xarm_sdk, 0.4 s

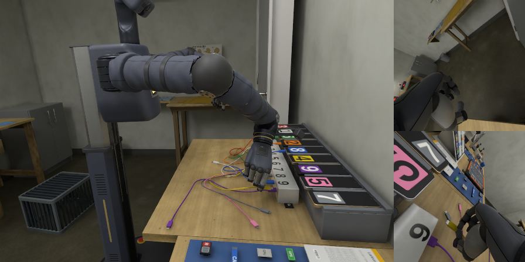R 477 -289 49, -19 4 -98, -19 -98 0, 0, tips 18 38 106, 19 52 108, 7 45 63, -10 42 56, -22 41 51. L 389 411 148, -19 -7 -98, 34 -94 0, 7, tips 18 -32 107, 18 -62 108, 7 -44 74, -10 -40 66, -21 -39 59. Base. Camera 349 -966 432, -7 96 -28, 100 6 -5
right.set_servo_cartesian([477.0, -288.9, 49.4, 180.0, 11.1, -11.1])
right.set_gripper_position(0)
right.move_thumb(17.5, 37.8, 106.5)
right.move_index(19.0, 52.0, 108.2)
right.move_middle(6.8, 44.8, 62.6)
right.move_ring(-10.3, 42.0, 56.2)
right.move_little(-21.8, 41.5, 51.1)
left.set_servo_cartesian([388.9, 411.4, 147.7, -180.0, 11.4, 20.0])
left.set_gripper_position(58)
left.move_thumb(17.5, -31.5, 106.5)
left.move_index(17.8, -62.4, 107.9)
left.move_middle(6.5, -43.7, 73.8)
left.move_ring(-9.8, -40.2, 66.2)
left.move_little(-21.1, -39.1, 59.1)
base.move(0.0, 0.0, 0.0)

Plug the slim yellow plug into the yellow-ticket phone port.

right.set_servo_cartesian([480.4, -221.3, 77.9, 179.9, 10.9, -8.6])
right.set_gripper_position(4)
right.move_thumb(19.5, 49.9, 99.3)
right.move_index(22.1, 40.1, 100.1)
right.move_middle(6.8, 44.8, 62.5)
right.move_ring(-10.5, 42.2, 56.1)
right.move_little(-21.2, 41.1, 51.3)
left.set_servo_cartesian([389.1, 411.7, 147.5, -180.0, 11.4, 20.0])
left.set_gripper_position(56)
left.move_thumb(17.3, -31.3, 106.8)
left.move_index(17.4, -62.7, 107.9)
left.move_middle(6.5, -43.7, 74.0)
left.move_ring(-9.9, -40.4, 65.6)
left.move_little(-21.4, -39.4, 58.4)
